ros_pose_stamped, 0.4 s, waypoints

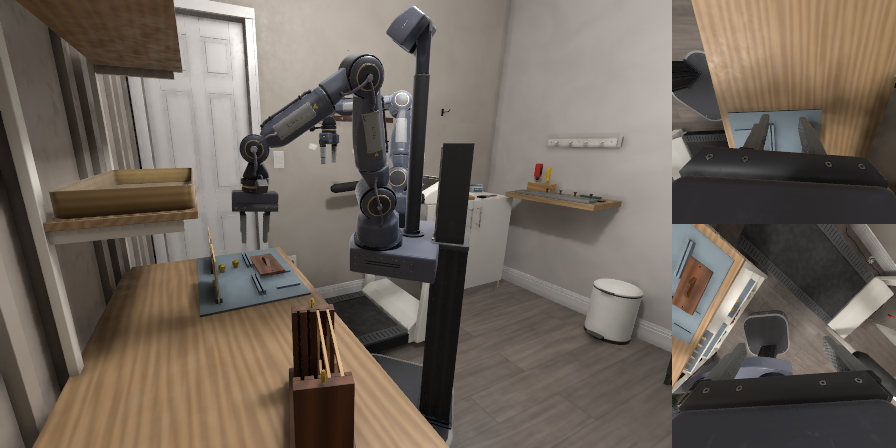R 388 -218 395, 0 0 -100, 0 -100 0, 110. L 309 474 235, 5 5 -100, 76 64 7, 42. Base. Camera -165 1108 471, 35 -90 -25, -93 -36 0
right_pose: {position: {x: 0.3882, y: -0.2185, z: 0.3953}, orientation: {x: 1.000, y: -0.001, z: 0.000, w: 0.000}}
right_gripper: {position: 0.1100}
left_pose: {position: {x: 0.3088, y: 0.4736, z: 0.2349}, orientation: {x: 0.422, y: 0.906, z: 0.035, w: 0.012}}
left_gripper: {position: 0.0418}
base: {forward: 0.0000, left: 0.0000, turn_left: 0.000}

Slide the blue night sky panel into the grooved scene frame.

right_pose: {position: {x: 0.3887, y: -0.2184, z: 0.3951}, orientation: {x: 1.000, y: -0.001, z: 0.000, w: 0.000}}
left_pose: {position: {x: 0.4368, y: 0.3958, z: 0.2167}, orientation: {x: 0.393, y: 0.918, z: 0.047, w: 0.018}}
